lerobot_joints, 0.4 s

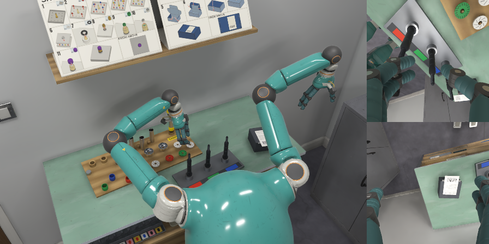R joints 134 23 78 88 61 115 -5, 341 -490 405, 0 0 -100, 0 100 0, 126, tips 0 -75 146, 12 74 147, -12 74 147. L joints 108 56 -67 96 -65 88 42, 455 62 229, -13 -27 -95, 91 -42 0, 36, tips 0 27 146, 12 -26 146, -12 -26 146. Torso joints 450. Base. Camera -671 374 1376, 72 -19 -67, -26 -96 -1
{"right_j1.pos": 133.7, "right_j2.pos": 22.9, "right_j3.pos": 78.4, "right_j4.pos": 88.3, "right_j5.pos": 60.8, "right_j6.pos": 114.8, "right_j7.pos": -4.5, "right_grip.pos": 100, "right_thumb_x.pos": 0.0, "right_thumb_y.pos": -74.9, "right_thumb_z.pos": 145.6, "right_index_x.pos": 11.5, "right_index_y.pos": 73.6, "right_index_z.pos": 146.7, "right_middle_x.pos": -11.5, "right_middle_y.pos": 73.6, "right_middle_z.pos": 146.7, "left_j1.pos": 107.7, "left_j2.pos": 55.9, "left_j3.pos": -66.8, "left_j4.pos": 96.4, "left_j5.pos": -64.9, "left_j6.pos": 87.9, "left_j7.pos": 41.6, "left_grip.pos": 29, "left_thumb_x.pos": 0.0, "left_thumb_y.pos": 27.4, "left_thumb_z.pos": 145.5, "left_index_x.pos": 11.5, "left_index_y.pos": -26.0, "left_index_z.pos": 146.0, "left_middle_x.pos": -11.5, "left_middle_y.pos": -26.0, "left_middle_z.pos": 146.4, "t1.pos": 450.0, "forward.pos": 0.0, "left.pos": 0.0, "turn_left.pos": 0.0}

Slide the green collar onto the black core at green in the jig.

{"right_j1.pos": 133.3, "right_j2.pos": 22.8, "right_j3.pos": 78.6, "right_j4.pos": 88.4, "right_j5.pos": 60.9, "right_j6.pos": 114.6, "right_j7.pos": -4.4, "right_grip.pos": 100, "right_thumb_x.pos": 0.0, "right_thumb_y.pos": -74.9, "right_thumb_z.pos": 145.6, "right_index_x.pos": 11.5, "right_index_y.pos": 73.6, "right_index_z.pos": 146.8, "right_middle_x.pos": -11.5, "right_middle_y.pos": 73.6, "right_middle_z.pos": 146.8, "left_j1.pos": 100.3, "left_j2.pos": 70.2, "left_j3.pos": -65.2, "left_j4.pos": 101.0, "left_j5.pos": -62.7, "left_j6.pos": 88.2, "left_j7.pos": 30.7, "left_grip.pos": 29, "left_thumb_x.pos": 0.0, "left_thumb_y.pos": 28.0, "left_thumb_z.pos": 145.4, "left_index_x.pos": 11.5, "left_index_y.pos": -26.1, "left_index_z.pos": 146.0, "left_middle_x.pos": -11.5, "left_middle_y.pos": -26.1, "left_middle_z.pos": 146.3, "t1.pos": 451.0, "forward.pos": 0.0, "left.pos": -0.1, "turn_left.pos": 0.0}
